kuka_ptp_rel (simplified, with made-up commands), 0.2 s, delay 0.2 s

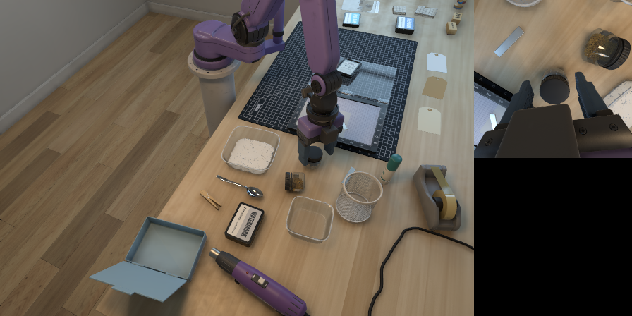R joints -38 27 28 129 -2 18 8, 409 139 52, 9 1 -100, 7 -100 0, 66. Camera 818 -189 683, -59 17 -79, 34 94 -6

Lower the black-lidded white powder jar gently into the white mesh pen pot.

PTP_REL {A1 -0.02, A2 0.02, A3 -0.09, A4 0.00, A5 0.01, A6 0.08, A7 0.06}
GRIP(34.1)
